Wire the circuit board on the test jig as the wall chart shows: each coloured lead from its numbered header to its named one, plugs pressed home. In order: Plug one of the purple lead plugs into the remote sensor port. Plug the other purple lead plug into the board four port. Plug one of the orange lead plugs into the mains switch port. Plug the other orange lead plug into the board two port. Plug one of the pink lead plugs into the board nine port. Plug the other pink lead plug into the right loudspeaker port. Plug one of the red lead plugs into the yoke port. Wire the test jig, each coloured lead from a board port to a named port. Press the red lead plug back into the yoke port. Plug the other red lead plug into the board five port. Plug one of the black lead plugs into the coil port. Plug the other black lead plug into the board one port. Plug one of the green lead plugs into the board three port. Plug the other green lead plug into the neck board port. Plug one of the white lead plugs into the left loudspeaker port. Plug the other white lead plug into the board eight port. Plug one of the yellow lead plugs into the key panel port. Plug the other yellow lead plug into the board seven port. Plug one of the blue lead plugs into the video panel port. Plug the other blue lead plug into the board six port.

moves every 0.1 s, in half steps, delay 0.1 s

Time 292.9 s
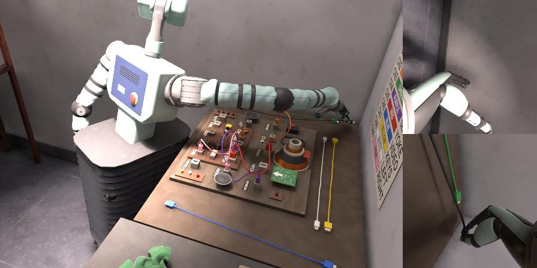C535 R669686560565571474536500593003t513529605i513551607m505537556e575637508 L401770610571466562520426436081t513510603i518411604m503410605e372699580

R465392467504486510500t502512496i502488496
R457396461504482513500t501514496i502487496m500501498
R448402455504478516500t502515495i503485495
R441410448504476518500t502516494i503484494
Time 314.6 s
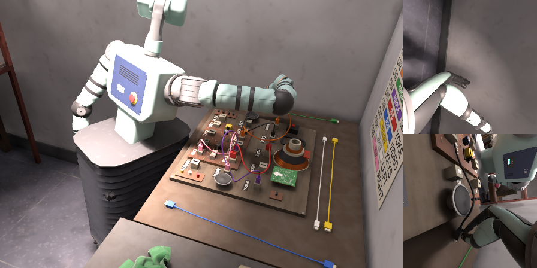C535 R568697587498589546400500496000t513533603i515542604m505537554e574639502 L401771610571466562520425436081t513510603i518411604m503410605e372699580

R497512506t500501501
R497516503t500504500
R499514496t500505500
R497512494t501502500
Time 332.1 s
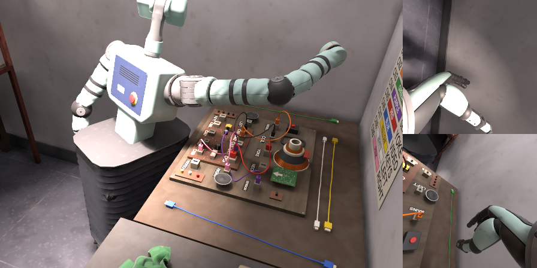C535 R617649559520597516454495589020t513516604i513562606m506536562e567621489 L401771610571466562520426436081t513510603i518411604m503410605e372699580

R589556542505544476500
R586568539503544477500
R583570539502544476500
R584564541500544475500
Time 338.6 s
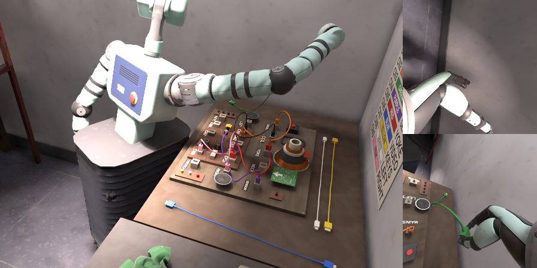C535 R609638563508600503459501591009t513524605i513554606m506537554e567615494 L401771610571466562520425436081t513510603i518411604m503410605e372699580

Re497486497 L499486501501500499500e499490499
Re497486497 L500480500e500484497
R497498500e497480497 L500476500e499478496
Re496476499 L499470501e496472496
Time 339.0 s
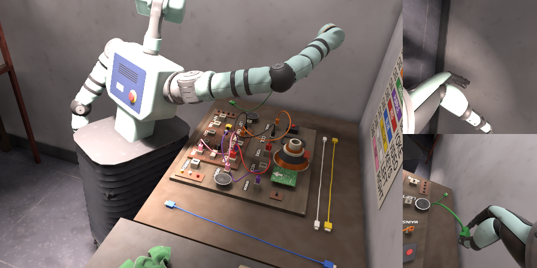C535 R609638563508600503459501591009t513524605i513554606m506537554e566611494 L401767610570465562519426436081t513510603i518411604m503410605e371695579

Re496474499 L499466501e496466496
Re494472497 L499462499e494464494
Re494470497 L499460499e494462494
Re494470500 L499460499e494460494
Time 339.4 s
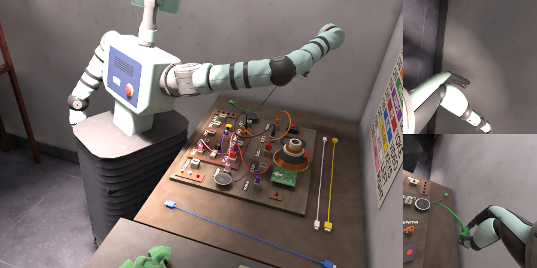C535 R609638563507600503459501591009t513524605i513554606m506537554e565605493 L401758610570465562519426436081t513510603i518411604m503410605e370687578

Re494470500 L497460500e494460494
Re494472500 L497460500e492462494
Re496474501 L497462500e492462494
R497496500e497478500 L499464499e493466496
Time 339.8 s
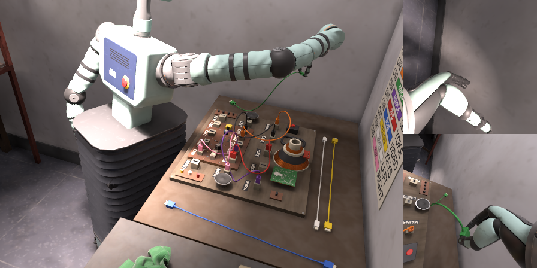C535 R609638563507600503459501591009t513524605i513554606m506537554e564598493 L401750610570465562519426436081t513510603i518411604m503410605e368678577

Re497480500 L500468500e494470497
R497494500e497482500 L497474500e496474496
Re497486500 L497478500e496480496
R497494500 L499484499e497484500
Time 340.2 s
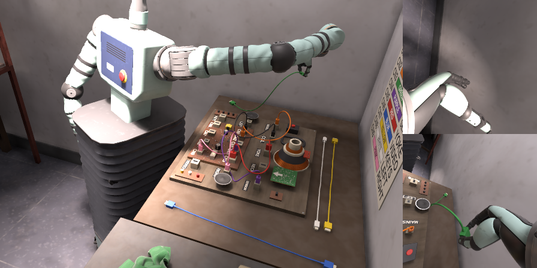C535 R609638563507600503459501591009t513524605i513554606m506537554e564594494 L401744610571465562519426436081t513510603i518411604m503410605e367672576

Le500492500
hold
hold
L499496501
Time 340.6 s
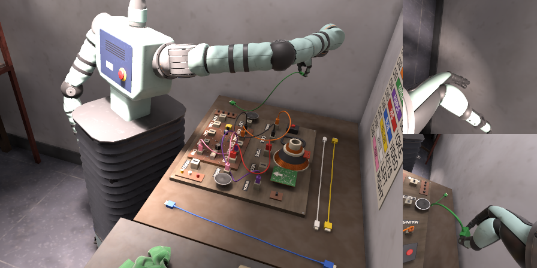C535 R609638563507600503459501591009t513524605i513554606m506537554e564594494 L401743610571465562519426436081t513510603i518411604m503410605e367672576

hold
hold
R486492491500496503500t499507498m500500501
R471490481498490507500
R448492467496482513500
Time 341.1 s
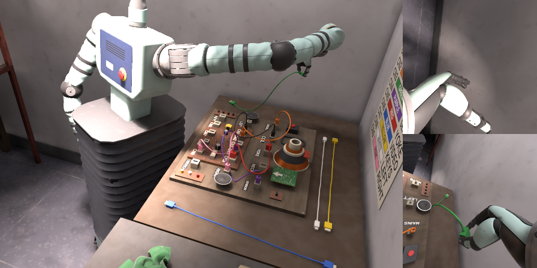C535 R606637561505600502456500590009t512524604i513554606m506537554e563593492 L401743610571465562519426436081t513510603i518411604m503410605e367672576

R430498454493476515500t501508498i502492498
R420504447488474517500t501509497i501490497m500500499
R417508444487472518500t501510497i501489497
R419514442487472518500t502512497i502488496
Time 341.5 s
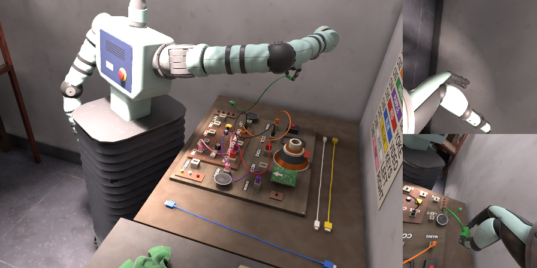C535 R589639549494600495439500580009t512524604i513554605m506537554e559592482 L401743610571465562519426436081t513510603i518411604m503410605e367672576

R419518442486472517500t502513497i503486496
R420522441484474515500t502514496
R422526440484474515500m500501499
R423522438484474515500i501486495
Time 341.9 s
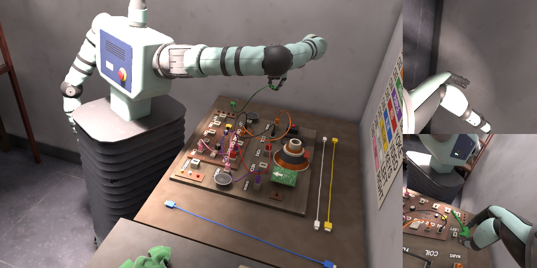C535 R572644536485597483425500566009t512524604i514554606m506538553e555591474 L401743610570465562519426436081t513510603i518411604m503410605e367672576

R423516435483474514500
R423510435484474513500
R423512435483476511500
R432534441484478510500
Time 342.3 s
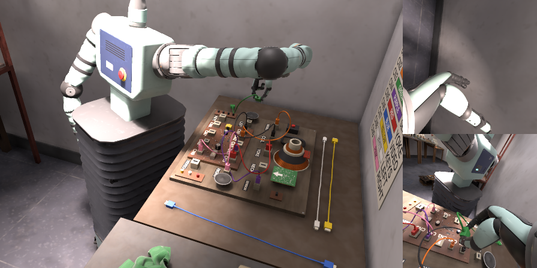C535 R555648521482593468414501550009t512524604i513553605m506538553e550589466 L401743610570465562519426436081t513510603i518411604m503410605e367672576

R443558450486480508500
R455578463487482507500
R468590473489486506500
R478594483491490503500e525526526
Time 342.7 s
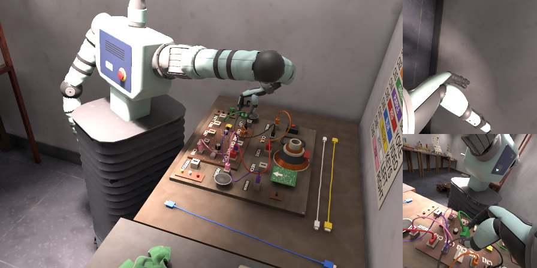C535 R545665511482588457408500538009t512524604i513553605m506538553e551593466 L401743610570465562519426436081t513510603i518411604m503410605e367672576

R485592490496492501500e528532531
R490576496
R494556497499498499500
R496532499
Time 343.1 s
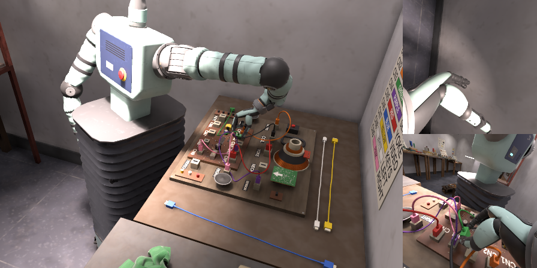C535 R543683509483587454406500534009t512524604i513553605m506538553e556600471 L401743610571465562519426436081t513510603i518411604m503410605e367672576

R497514500
Rt502511497i502487496
R499498501t501507499i501492498
Rt501506499i501493498m500499501
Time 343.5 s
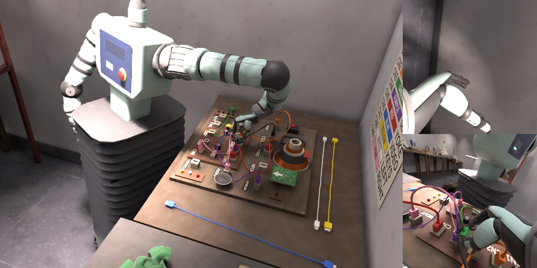C535 R542685509483587454406500534010t512524604i513553605m506538553e556601472 L401743610571465562519426436081t513510603i518411604m503410605e367672576

hold
R500498500
R501506504501502496500m499500501
R503514506503504494500
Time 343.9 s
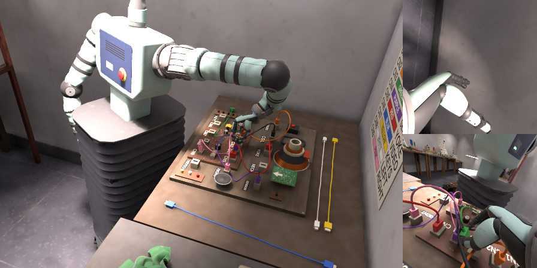C535 R543686510484588454406501535010t513523605i513553605m506537554e556602472 L401743610570465562519426436081t513510603i518411604m503410605e367672576

R501516504501502496500
R501514504501500496500
R501506507509500494500
R501496507517500495500
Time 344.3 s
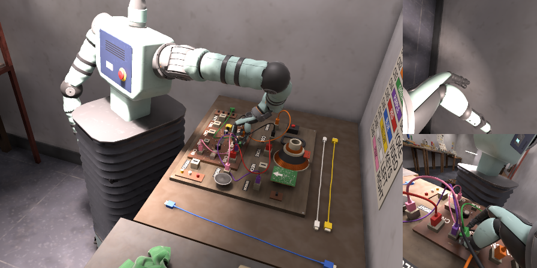C535 R544689511487589457407503536010t513523605i513553605m505537554e557603472 L401743610571465562519426436081t513510603i518411604m503410605e367672576

R500494506521500493500
R500494506523500492500
R501494507521498490500
R501494507521498490500
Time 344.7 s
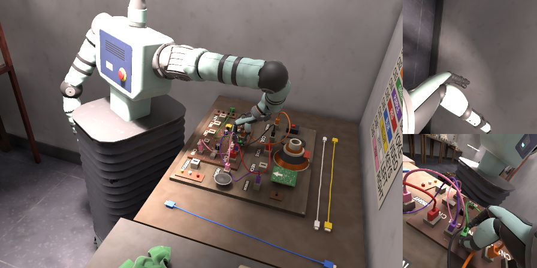C535 R544689512491595471407503536010t513523605i513553605m505537554e554601469 L401743610570465562519426436081t513510603i518411604m503410605e367672576

R500494506523500492500
R500496506520500492500
R501496504514500495500
R500496503510500496500
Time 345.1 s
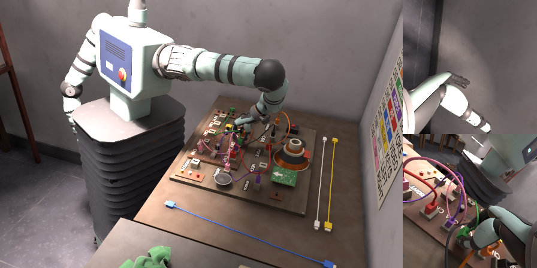C535 R545689514498599487407503536010t513523605i513553605m505537554e550597464 L401743610570465562519426436081t513510603i518411604m503410605e367672576

R500494503
R500492503
R499482501
R499474504
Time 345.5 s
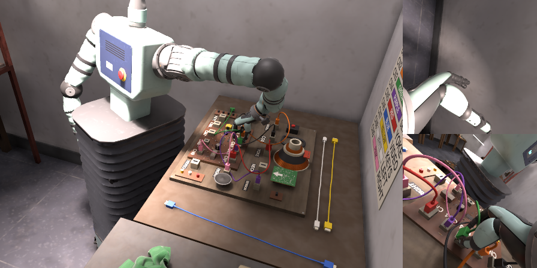C535 R545687514499599489407503536010t513523605i513553605m505537554e549596463 L401743610570465562519426436081t513510603i518411604m503410605e367672576

R501482510
R503496514
R504502513
R503504509
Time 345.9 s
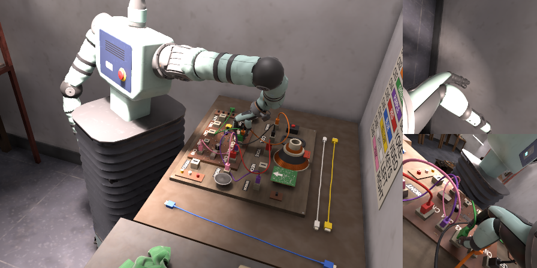C535 R546686516499599489407503536010t513523605i513553605m505537554e550596463 L401743610570465562519426436081t513510603i518411604m503410605e367672576

hold
hold
hold
R497500503504496504500
R496502504507494507500
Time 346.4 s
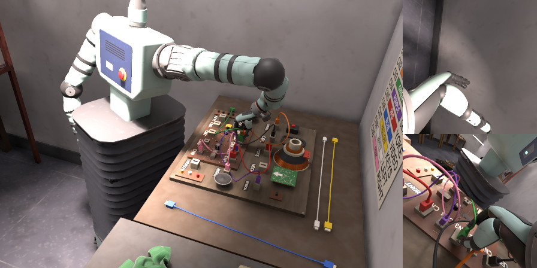C535 R546686517499599489407503536010t513523605i513553605m505537554e550597464 L401743610570465562519426436081t513510603i518411604m503410605e367672576

R496504504504496504500
R497504503
R499506501
R499506501t500509498i501492498
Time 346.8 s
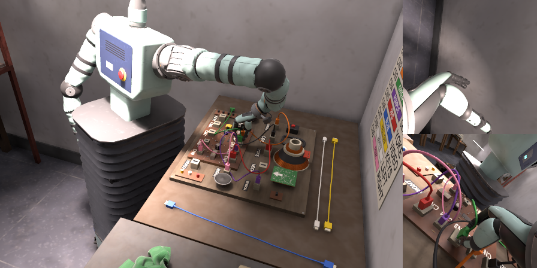C535 R545688517496600492406499533010t513523605i513553605m505537554e551598465 L401743610570465562519426436081t513510603i518411604m503410605e367672576

Rt500510497i501490497
R500502500t501512497i501489497m500500499
Rt501513496i502488496
Rt501514496i502487496
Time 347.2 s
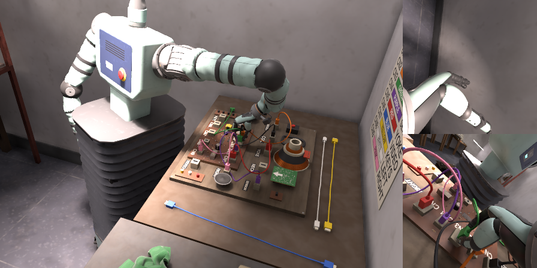C535 R545688517496600492406499533009t513523604i513553605m505537554e551598465 L401743610570465562519426436081t513510603i518411604m503410605e367672576

Rt501515496i502486496
Rt503524492i504477491
R499500499t504532485i506470484
R499502499501500501500t504533485i506469483
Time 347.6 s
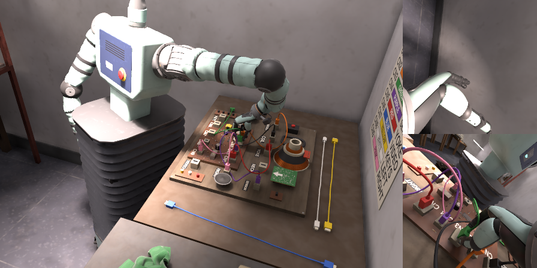C535 R545688517496600492406499533008t513524604i513552605m505537553e551598465 L401743610570465562519426436081t513510603i518411604m503410605e367672576

R500504497504500501500
R500506497503502500500
R497508500496502496500i506469483
R499510501494500500500
